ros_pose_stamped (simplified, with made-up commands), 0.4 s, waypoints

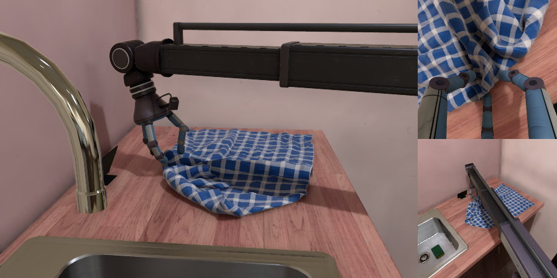R 363 -791 42, -18 29 -94, 89 -36 -28, 47, tips 0 -32 147, 27 16 146, -27 16 147. Camera 896 -37 369, -63 -71 -30, -75 66 -1
pose: {position: {x: 0.3634, y: -0.7915, z: 0.0416}, orientation: {x: -0.825, y: -0.538, z: -0.005, w: 0.173}}
gripper: {position: 0.0473}
thumb: {thumb_x: 0.0000, thumb_y: -0.0316, thumb_z: 0.1469}
index: {index_x: 0.0274, index_y: 0.0159, index_z: 0.1464}
middle: {middle_x: -0.0273, middle_y: 0.0158, middle_z: 0.1467}

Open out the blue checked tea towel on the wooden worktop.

pose: {position: {x: 0.3633, y: -0.7916, z: 0.0450}, orientation: {x: -0.825, y: -0.538, z: -0.005, w: 0.173}}
gripper: {position: 0.0535}
thumb: {thumb_x: 0.0000, thumb_y: -0.0349, thumb_z: 0.1467}
index: {index_x: 0.0299, index_y: 0.0171, index_z: 0.1464}
middle: {middle_x: -0.0300, middle_y: 0.0176, middle_z: 0.1466}
